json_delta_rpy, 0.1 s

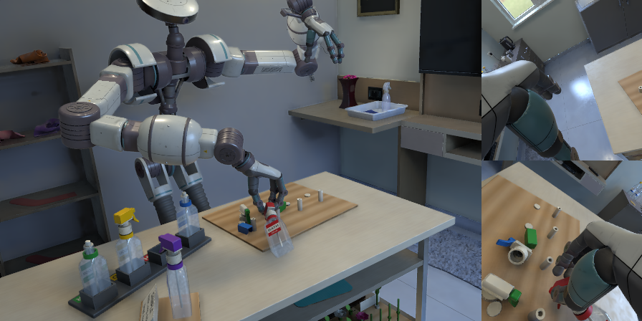R 720 -165 84, 2 -1 -100, 31 95 0, 19, tips 21 37 153, 34 74 154, 9 78 154. L 544 365 468, 0 0 -100, -100 0 0, 119, tips 21 14 152, 30 -130 154, 6 -130 154. Base. Camera 1637 -1058 656, -72 63 -31, 68 73 -9

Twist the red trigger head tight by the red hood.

{"right": {"position": {"x": 3.5, "y": -1.3, "z": -2.3}, "rotation": {"roll": -0.1, "pitch": -0.4, "yaw": 0.0}, "grip": 0.15}}
